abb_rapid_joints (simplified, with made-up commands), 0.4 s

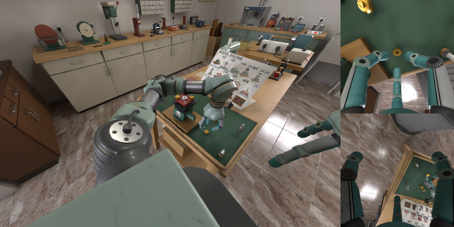R joints 111 14 -77 104 -110 127 140, 383 -3 292, 0 0 -100, 0 100 0, 142, tips 0 -82 147, 71 41 147, -71 41 147. L joints 67 55 -61 116 -146 131 -62, 435 289 69, 0 0 -100, 32 -95 0, 38, tips 0 27 147, 23 -14 147, -23 -13 147. Torso joints 280. Base. Head 59 45. Camera 68 72 538, 37 61 -70, 85 -52 0
T_ROB_R: MoveAbsJ [111.4,13.8,-77.0,103.9,-110.1,126.9,140.0], v10, fine, tool0;
T_ROB_R: g_MoveTo 142.1;
T_ROB_R: Set_thumb [0.0,-81.8,146.7];
T_ROB_R: Set_index [70.7,40.8,146.7];
T_ROB_R: Set_middle [-70.7,40.8,146.7];
T_ROB_L: MoveAbsJ [66.6,54.7,-61.3,116.5,-145.9,130.6,-61.7], v10, fine, tool0;
T_ROB_L: g_MoveTo 38.0;
T_ROB_L: Set_thumb [0.0,27.0,146.9];
T_ROB_L: Set_index [23.5,-13.7,147.1];
T_ROB_L: Set_middle [-23.1,-13.4,146.9];
Set_torso [279.6];
Set_base [0.0,0.0,0.0];
Set_head [58.6,44.6];

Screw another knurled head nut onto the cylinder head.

T_ROB_L: MoveAbsJ [62.0,54.4,-61.5,115.6,-147.3,126.1,-60.3], v80, fine, tool0;
T_ROB_L: g_MoveTo 38.1;
T_ROB_L: Set_index [23.5,-13.9,147.1];
T_ROB_L: Set_middle [-23.2,-13.4,146.9];
Set_base [0.1,-0.1,0.0];
